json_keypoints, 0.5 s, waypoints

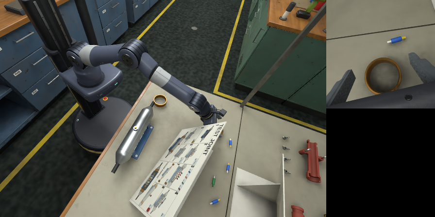R 841 190 73, 64 31 -71, 43 -90 0, 98. Base. Camera 798 -326 785, -29 48 -83, 79 60 8
{"arm": {"points": [764.9, 152.7, 157.4, 815.9, 243.1, 73.0, 867.1, 136.5, 72.6]}, "base": [0.0, 0.0, 0.000]}

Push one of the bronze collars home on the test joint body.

{"arm": {"points": [765.0, 159.8, 103.4, 815.2, 250.6, 18.8, 867.3, 144.4, 18.5]}, "base": [-0.1, 0.1, 0.000]}
